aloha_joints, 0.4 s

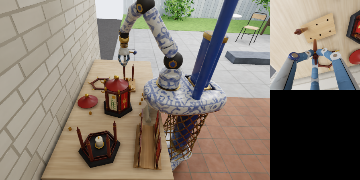R joints 23 30 -36 114 24 44 -104, 313 -331 187, -1 0 -100, 86 51 -1, 10, tips 0 -11 146, 12 6 146, -13 7 146. Torso joints 592. Base. Camera 439 778 765, -16 -79 -60, -98 17 4
[0.399, 0.527, -0.629, 1.983, 0.425, 0.768, -1.809, 0.07, 0.000, -0.011, 0.146, 0.012, 0.006, 0.146, -0.013, 0.007, 0.146, 0.592, 0.000, 0.000, 0.000]

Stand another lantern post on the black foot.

[0.143, 0.478, -0.652, 1.995, 0.399, 0.792, -1.560, 0.00, 0.000, 0.001, 0.140, -0.004, -0.002, 0.136, 0.003, -0.002, 0.136, 0.592, 0.000, 0.000, 0.000]
